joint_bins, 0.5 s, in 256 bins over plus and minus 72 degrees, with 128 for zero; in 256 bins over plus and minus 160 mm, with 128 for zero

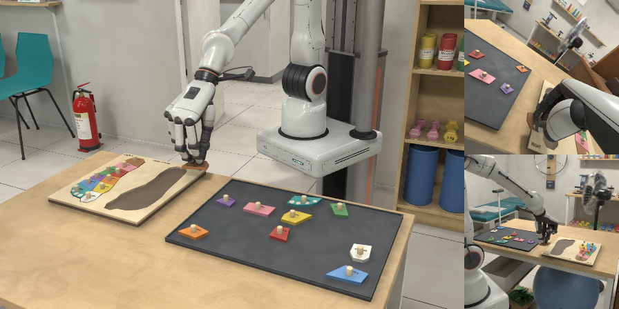R joints -5 -7 130 17 24 -38, 544 99 81, 1 1 -100, 95 31 1, 2, tips 22 54 176, 34 76 178, 9 78 178, -14 58 88, -31 56 79. Torso joints 348. Camera 1140 1083 588, -53 -74 -40, -80 60 -4

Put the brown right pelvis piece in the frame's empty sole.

146 136 125 151 129 95 0 128 128 128 128 128 128 128 128 128 128 128 128 128 128 128 128
